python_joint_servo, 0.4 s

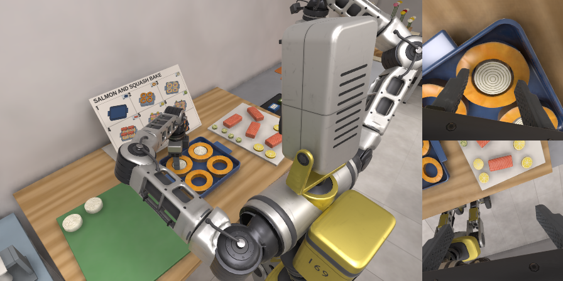R joints -5 138 37 83 -40 115 -157, 325 -325 424, 0 0 -100, 0 -100 0, 110. L joints 101 13 -110 72 -75 77 105, 516 52 49, 0 0 -100, 77 -64 0, 62. Torso joints 396. Base. Camera -89 412 755, 57 -50 -65, -64 -77 3
right.servo_j([-0.084, 2.409, 0.638, 1.441, -0.702, 2.007, -2.742])
right.gripper.move(0.110)
left.servo_j([1.755, 0.235, -1.916, 1.263, -1.301, 1.345, 1.840])
left.gripper.move(0.062)
torso.move(0.396)
base.move(0.000, 0.000, 0.000)

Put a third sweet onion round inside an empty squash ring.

left.servo_j([1.815, 0.435, -1.911, 1.360, -1.303, 1.395, 1.711])
